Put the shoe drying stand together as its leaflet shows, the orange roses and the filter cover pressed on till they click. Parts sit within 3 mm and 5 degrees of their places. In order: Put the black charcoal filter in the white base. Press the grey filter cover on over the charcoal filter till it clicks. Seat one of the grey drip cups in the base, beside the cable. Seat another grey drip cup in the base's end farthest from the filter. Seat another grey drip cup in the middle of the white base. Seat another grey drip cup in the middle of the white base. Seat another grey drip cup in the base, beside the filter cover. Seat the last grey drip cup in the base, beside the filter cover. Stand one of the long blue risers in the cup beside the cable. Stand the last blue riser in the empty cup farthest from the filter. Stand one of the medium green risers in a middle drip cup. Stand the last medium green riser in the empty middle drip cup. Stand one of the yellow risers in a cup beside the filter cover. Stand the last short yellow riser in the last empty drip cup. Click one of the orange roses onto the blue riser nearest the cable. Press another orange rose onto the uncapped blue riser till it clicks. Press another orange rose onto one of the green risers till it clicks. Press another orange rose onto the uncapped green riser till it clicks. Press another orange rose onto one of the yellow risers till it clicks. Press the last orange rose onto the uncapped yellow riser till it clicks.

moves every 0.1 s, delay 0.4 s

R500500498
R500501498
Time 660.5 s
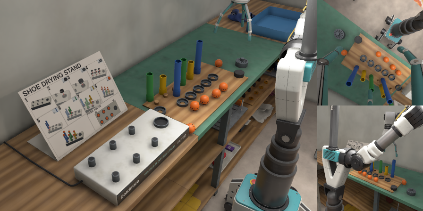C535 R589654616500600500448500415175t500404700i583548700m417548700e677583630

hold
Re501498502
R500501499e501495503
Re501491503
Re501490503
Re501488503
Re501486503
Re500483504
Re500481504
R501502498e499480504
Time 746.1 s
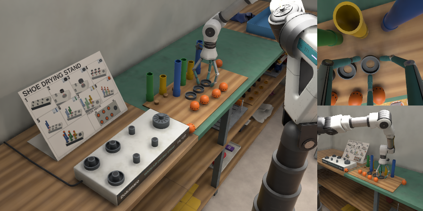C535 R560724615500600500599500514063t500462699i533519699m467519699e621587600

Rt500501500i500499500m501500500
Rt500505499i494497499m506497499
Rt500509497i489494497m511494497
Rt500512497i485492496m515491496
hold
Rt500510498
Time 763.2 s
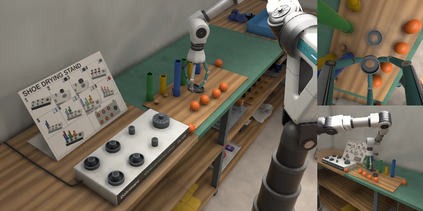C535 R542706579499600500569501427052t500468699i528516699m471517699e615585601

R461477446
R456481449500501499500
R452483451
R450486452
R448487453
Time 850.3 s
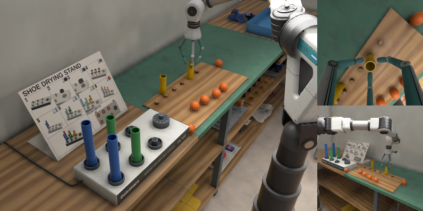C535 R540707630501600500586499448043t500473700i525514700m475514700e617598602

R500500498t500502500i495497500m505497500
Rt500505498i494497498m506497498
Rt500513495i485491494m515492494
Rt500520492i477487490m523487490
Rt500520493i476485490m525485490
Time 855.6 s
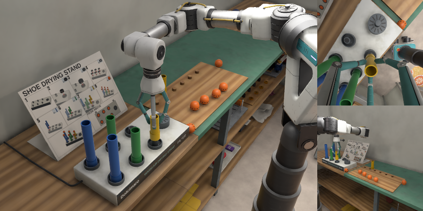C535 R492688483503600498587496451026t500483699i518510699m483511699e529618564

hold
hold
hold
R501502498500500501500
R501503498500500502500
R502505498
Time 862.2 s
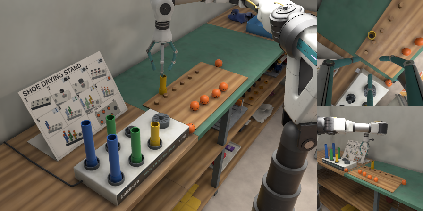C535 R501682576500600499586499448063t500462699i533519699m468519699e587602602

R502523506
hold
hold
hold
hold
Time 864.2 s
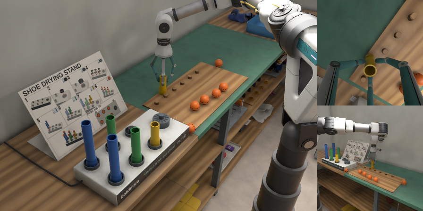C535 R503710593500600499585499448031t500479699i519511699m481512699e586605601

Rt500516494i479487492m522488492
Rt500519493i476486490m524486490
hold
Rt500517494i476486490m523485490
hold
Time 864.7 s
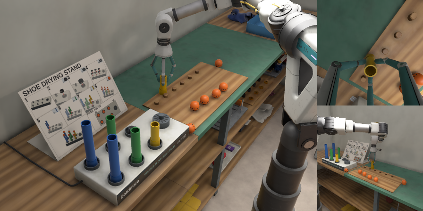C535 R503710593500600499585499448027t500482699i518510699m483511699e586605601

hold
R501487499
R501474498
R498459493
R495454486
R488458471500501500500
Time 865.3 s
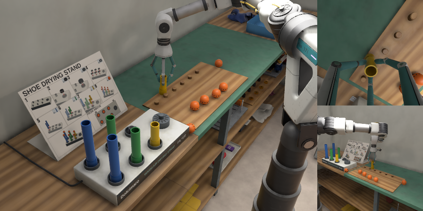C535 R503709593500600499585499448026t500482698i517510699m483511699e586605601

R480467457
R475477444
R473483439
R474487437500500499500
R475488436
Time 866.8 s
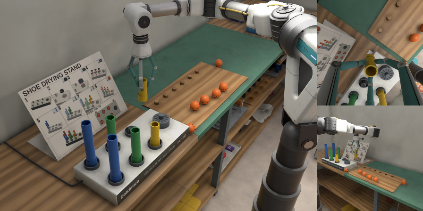C535 R478682535501600499584499446026t500482698i517510699m483511699e550614586

R490503443500500499500
R492516454t500516495i476486490m524486490
R495526470
R498529484
R501521494
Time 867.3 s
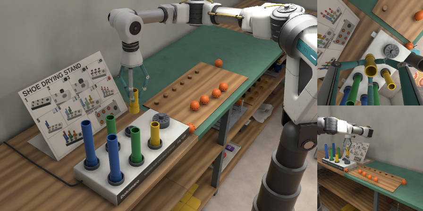C535 R471679508502600499584498445026t500482698i517510699m483511699e533617570

hold
hold
hold
hold
R501501499
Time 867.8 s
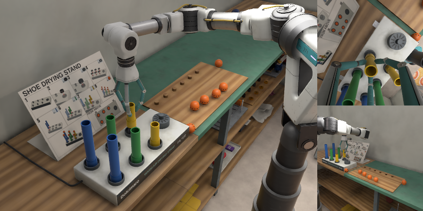C535 R470688501503600498584497445026t500482698i517510699m483511699e530621565

R501502499
R501504499
R501506499
R501507499
R501507499e501498502
R502507499e501499502
R501507499
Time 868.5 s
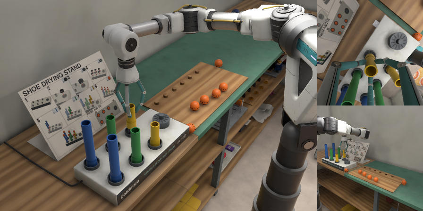C535 R470689501503600498584497445026t500482698i517510699m483511699e530621565

R502508499
R501508499
R501508499t500515495i475487489
R501507499
R501507499
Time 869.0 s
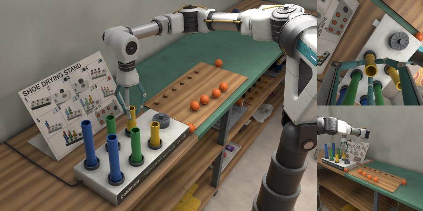C535 R470692501503600498584497445026t500482698i517510699m483511699e530622565

R502507499
R502508499
R501508499
R501507499
R501507499
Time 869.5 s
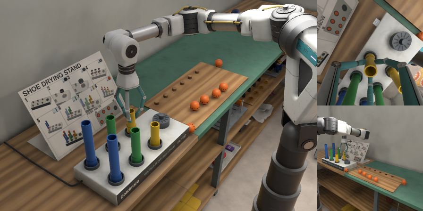C535 R470695501503600498584497446026t500482698i517510699m482511699e530623565

R501506499
R501500499
hold
hold
Ri476486491
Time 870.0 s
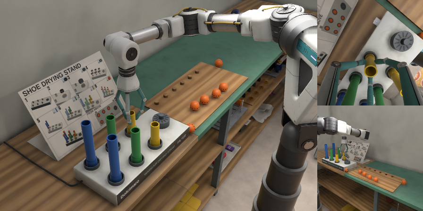C535 R470697501502600498584497446026t500482698i517510699m483510699e530624565

hold
hold
Rt500515496i477487491m523487491
Rt500507498i489494496m511494496
Rt500499500i499500500m500500501
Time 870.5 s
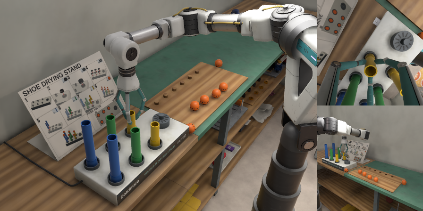C535 R470696501502600498584497445026t500482698i517510699m483511699e530624565

Ri501501500m499500500
Rt500499500i501501500m499501500
Rt500498500i501501500m498501500
Rt500497500i502501500m497501500
Rt500492500i506503500m494503500
hold
Rt500495501m496502500
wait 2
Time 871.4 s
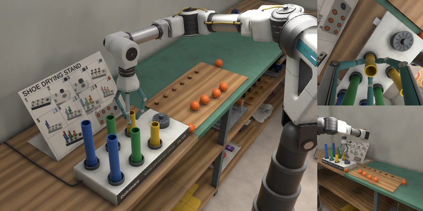C535 R470697501503600498584497445037t500476699i522513699m478513699e530624565

R501487500t500496500i503502500m497501500
R501472500t500494500i505503500m495503500
R503453500
R507443500500501500500
R519447503500501501500
R533460506
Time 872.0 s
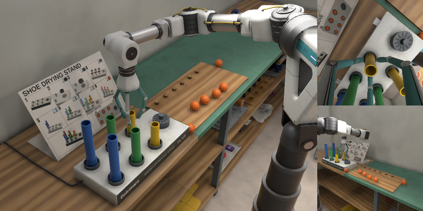C535 R469693501502600498584497445052t500467700i528516699m472516699e530622565

R550480511499501501500
R561497514
R568510515499501501500
R569518515
R569523514499501501500
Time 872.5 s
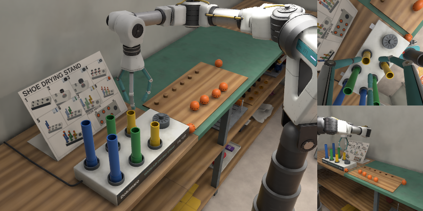C535 R478675502501600498583498445057t500465700i530517699m470518699e534616571

R567527514
R566530514499501500500
R565533514499501500500
R563537513499501501500
R559541513499501501500
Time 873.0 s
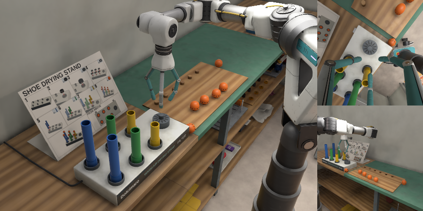C535 R505681508498600497582500443057t500465700i530517699m470518699e551616586

R551547510499501501500
R541552508
R527549505
R515541502
R506526500
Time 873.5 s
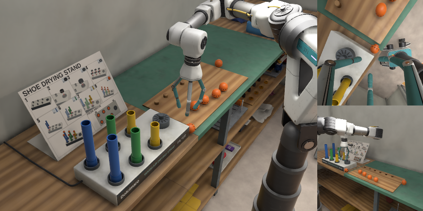C535 R530697513496600496582500442057t500465700i530517699m470518699e570615596

hold
R502505499
hold
hold
hold
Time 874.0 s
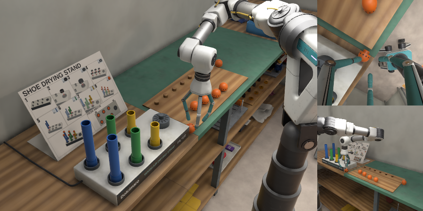C535 R536712515496600495581500442057t500465700i530517699m470518699e573617597

Rt500486501i496498502m504497502
hold
Rt500486501i495497502m505497502
Rt500488500i493496500m507496500
Rt500489500i492496500m508495500
Rt500491498i492495499m509495499
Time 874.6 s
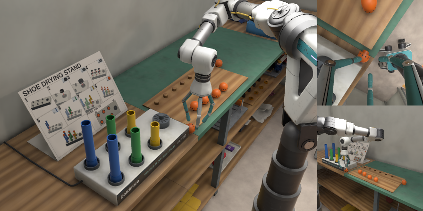C535 R537712515496600495581500442060t500457700i529517700m471517701e573617597

Rt500495499i492495499m508495499
Ri492495499m508495499
Ri492496499m508496499
Ri493496499m507497499
hold
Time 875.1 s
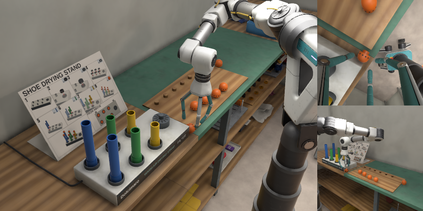C535 R536712515496600495581500442055t500439700i518510701m482510701e573617597

hold
hold
R501511499499500501500
R500522499498500501500e502498501
R501530499e501503500
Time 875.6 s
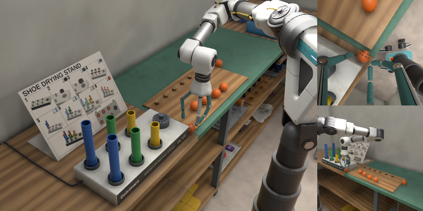C535 R536712515496600495581500442041t500437700i507504699m493505700e573617597

R500529499e499504499
R501521499
hold
R502504499
hold
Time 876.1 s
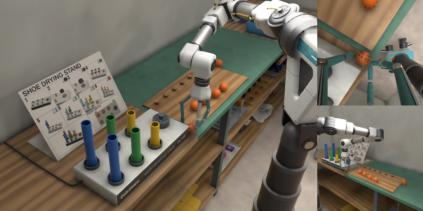C535 R536719515496600493581500442040t500437700i507504699m493505700e572619596

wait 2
Rt500504500i496498500m504497500
hold
Rt500504500i496498500m504497500
Rt500504500i497498500
Rt500504500
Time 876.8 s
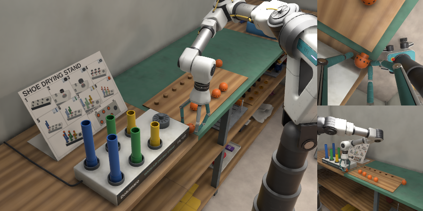C535 R536722515496600493581500442040t500437700i507504699m493505700e572619596

Rt500505500m503499499
Rt500505500
Rt500505500
Rt500505500
Rt500500499
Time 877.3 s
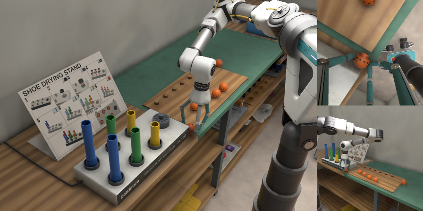C535 R536722515496600493581500442031t500445700i505502700m495502700e572619596

Rt500510499i485492493m515492493
Rt500521497i473485486m527486486
Rt500530495i464481479m535481479
Rt500528495i465481479
Rt500529495i464480479m536481479
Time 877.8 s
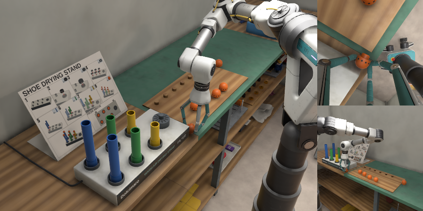C535 R536722515496600493581500442028t500449699i505502700m495502700e572619596

hold
hold
R501487499
R500473499
R498454497499500501500
R494443495498500502500
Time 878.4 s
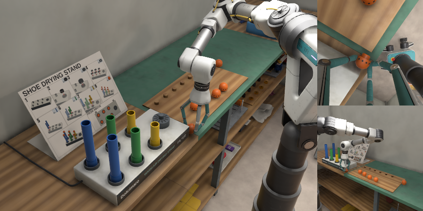C535 R536722515496600493581500442023t500453699i503501700m496501699e572619596

R485439488494500504500
R474442482491500507500
R465448476487500509500
R459454473485500510500
R456459470484500511500
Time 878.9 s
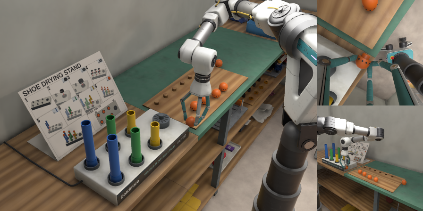C535 R535707514494600492581500442023t500453699i503501700m497501699e575613598

R454461468483501512500
R453464468483501512500
R452465468483501512500
R451467467483501512500
R451469466482501512500
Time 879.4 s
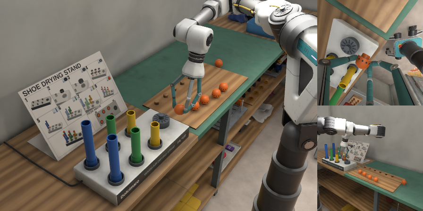C535 R519687503482595474581500442023t500453699i503501700m497501699e575610598

R450470465482500513500e488504495
R450471466483500513500
R450472466483501513500
R449473465483501512500
R449475465482501512500
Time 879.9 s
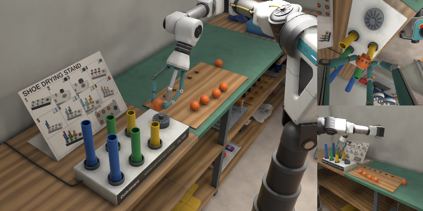C535 R497672489466582454580500441023t500453699i503501700m497501699e570612596

R448476464482501512500
R447478464482501512500
R447480463483501512500e473523478
R446483462483501512500e473528475
R447486463483501512500e474533471
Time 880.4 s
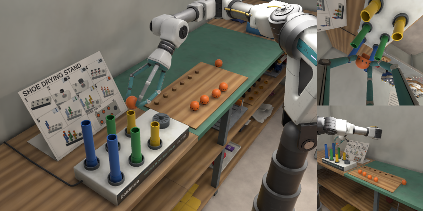C535 R474659475454562436580499441023t500453699i503501700m497501699e560618591

R454499466485501511500
R462512473488501509500
R476524482492501507500
R488528490495501504500
R497522496
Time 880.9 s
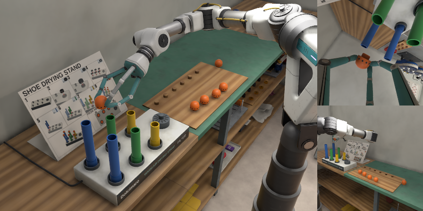C535 R451650460446537425581498441023t500453699i503501700m497501699e547630580

hold
R501504499
hold
R502501498500501500500
hold
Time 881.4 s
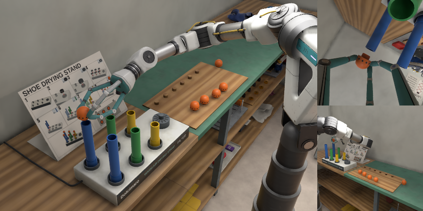C535 R442658454443526422580498441023t500453699i503501700m497501699e547643573

hold
hold
hold
hold
hold
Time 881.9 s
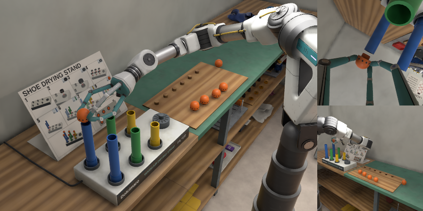C535 R442658454442526423580498440023t500453699i503501700m497501699e547643573

R502499498
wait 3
Rt500533494i460477475m540478475
R502501498t500536492i457475471m543476472
R502502498t500537492i456475470m544476471
R502504498
R502506498
R502507498
R502508498
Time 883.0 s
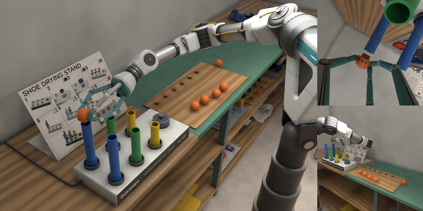C535 R442658454442526423580498440023t500454698i503501700m497501699e547643573

R502507498
R501507498
R501507498
R501508499
R502508499
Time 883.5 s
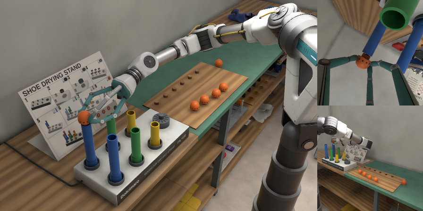C535 R442661454442526423580498440023t500454698i503502700m497501699e548645572

R502507499
R502508498
R501510498
R501511498
R502513498
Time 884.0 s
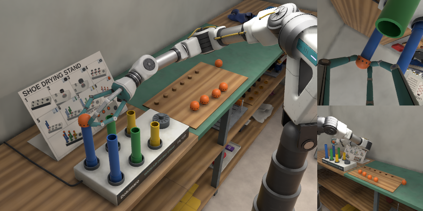C535 R442664454442525423580498440023t500454698i503502700m496501699e548647571

R502515498
R502516498
Rm546476470
R500501498500500500500
R501500498500500498500
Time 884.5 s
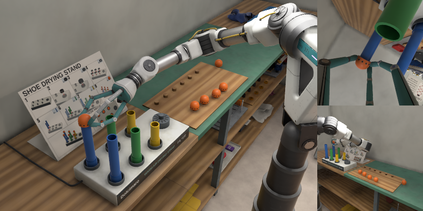C535 R442664454441524423580500439023t500454698i501502699m495501700e549649570

hold
R501502498
hold
hold
R502502498501499498500t500529495i463478476m541479475
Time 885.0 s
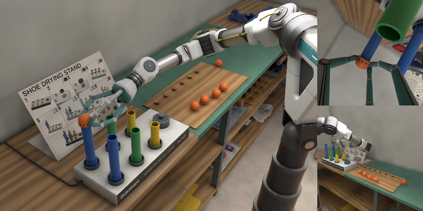C535 R442664454441524423580500439023t500454698i501501699m495501700e549649571

R503502498501499497500t500488500i509504499m493506499
Rt500482500
Rt500478499i510505499m492507499
Rt500491500i513508502m489508501
Rt500506501m492505501
Rt500511502
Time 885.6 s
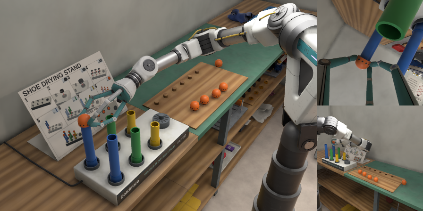C535 R442664454442526423580499440028t500449698i504502698m494501699e548647571

Rt500508501
hold
hold
hold
R501486498t500512500i520511500m480511500
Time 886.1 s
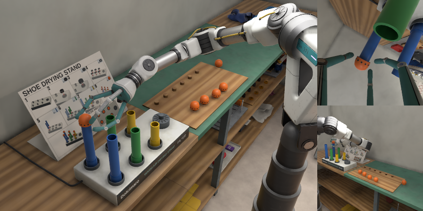C535 R442665454443526422580498440054t500442699i518511700m482511700e548647571

R501471499t500506500i525514500m475514500
R502452499t500498500i525515500m475515500
R504443501501500500500t500491500i515509499m485509499
R510445507503499500500
R517457516506498499500
R529480528511497498500
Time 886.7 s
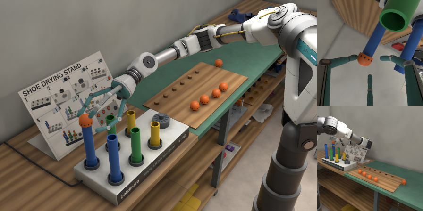C535 R442657454443526422580498440085t500449700i542524700m458524700e546642573

R537498538514496497500
R544513545516495497500
R546519547517494497500
R547522548518494497500
R546522548518494497500
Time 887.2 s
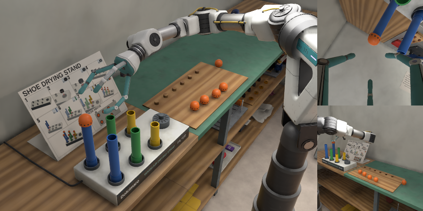C535 R450643462445534424581502442101t500443700i549529699m451529699e549626582

R546522548518494496500
R547523547518494496500
R547523547518495496500
R547523547518495497500
R546523548518495497500
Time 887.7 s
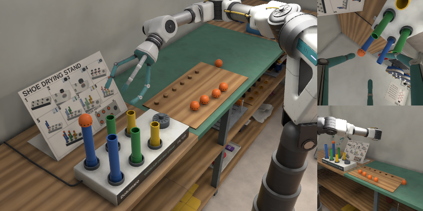C535 R469653482452554431586512450101t500443700i549529699m451529699e567616594

R546523547518494496500
R546523547517494496500
R546524547517493495500
R545523548516493494500
R545523548516492493500
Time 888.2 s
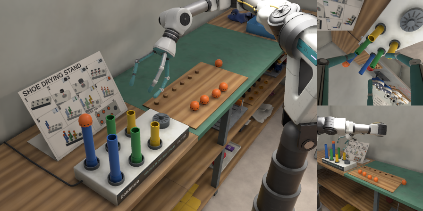C535 R488663503459572444589519460101t500443700i549529699m451529699e585604601

R545524547515492493500e536476500
R545524547515491493500
R545524547515491493500
R545524548515491492500
R546524547515491492500
